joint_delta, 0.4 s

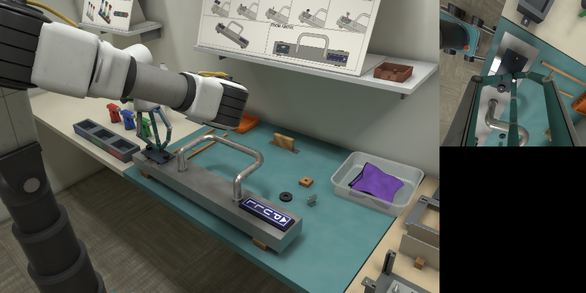R joints 59 20 -89 118 56 -97 102, 416 53 100, 7 -2 -100, 99 -10 7, 6, tips 0 -8 200, 10 4 199, -7 6 199. Torso joints 452. Base. Camera -146 -763 672, 61 59 -52, 66 -75 -8

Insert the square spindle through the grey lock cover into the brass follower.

R501503496501500506481494t500499500i489499497m510498496 B500500500
